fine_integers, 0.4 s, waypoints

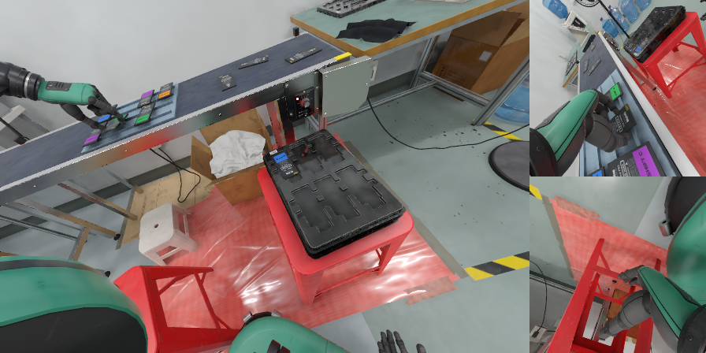R 316 -164 330, 92 38 10, 5 14 -99, 96, tips 15 -12 123, 21 106 124, 4 106 125, -13 107 122, -28 104 102. L 472 674 780, 12 10 -99, -65 76 0, 25, tips 15 -19 124, 15 -75 125, 6 -43 64, -10 -41 57, -22 -41 52. Base. Head 28 26. Camera 295 41 982, 47 42 -78, 41 -88 -24
31551,-16415,32998,-12255,9222,-8596,9600,1499,-1206,12306,2109,10568,12423,398,10635,12532,-1252,10672,12162,-2814,10438,10221,47152,67433,78049,-10323,28102,816,2493,1526,-1909,12443,1494,-7455,12541,621,-4350,6426,-984,-4136,5747,-2158,-4125,5183,0,0,0,4888,4521

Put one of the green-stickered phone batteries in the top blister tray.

31505,-16453,32984,-12276,9199,-8603,9600,1492,-1200,12307,2112,10562,12425,393,10631,12533,-1256,10666,12164,-2816,10434,10224,48208,62177,81419,-10332,28090,827,1084,1634,-3650,12121,1683,-5738,12210,621,-4450,6326,-990,-4163,5710,-2128,-4141,5145,0,14,-6,4890,4522
